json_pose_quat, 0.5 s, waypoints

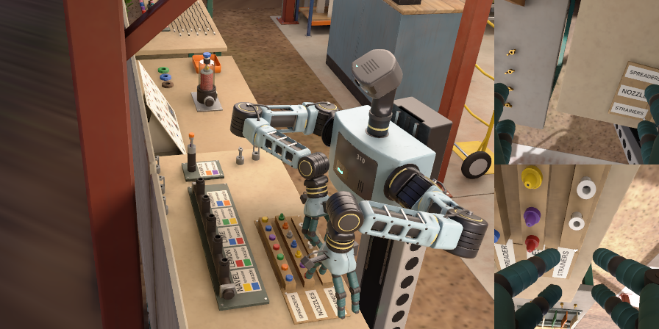R 284 120 995, 0 42 -91, -100 0 0, 27, tips 19 -21 131, 19 22 131, -19 22 131, -19 -22 131. L 462 401 1126, 0 0 -100, 0 -100 0, 112, tips 19 66 131, 19 -66 131, -19 -66 131, -19 66 131. Base. Camera 1113 1166 2076, -40 -74 -54, -89 45 5
{"right": {"position": [0.284, 0.120, 0.995], "rotation": [0.153, -0.690, 0.691, 0.154], "gripper": 0.027, "thumb": [0.019, -0.021, 0.131], "index": [0.019, 0.022, 0.131], "middle": [-0.019, 0.022, 0.131], "ring": [-0.019, -0.022, 0.131]}, "left": {"position": [0.462, 0.401, 1.126], "rotation": [0.000, 1.000, 0.001, -0.001], "gripper": 0.112, "thumb": [0.019, 0.066, 0.131], "index": [0.019, -0.066, 0.131], "middle": [-0.019, -0.066, 0.131], "ring": [-0.019, 0.066, 0.131]}, "base": [0.000, 0.000, 0.000]}

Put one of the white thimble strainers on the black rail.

{"right": {"position": [0.283, 0.136, 0.926], "rotation": [0.153, -0.690, 0.691, 0.153], "thumb": [0.019, -0.021, 0.132], "index": [0.019, 0.021, 0.131], "middle": [-0.019, 0.021, 0.131], "ring": [-0.019, -0.021, 0.131]}, "left": {"position": [0.462, 0.402, 1.126]}}
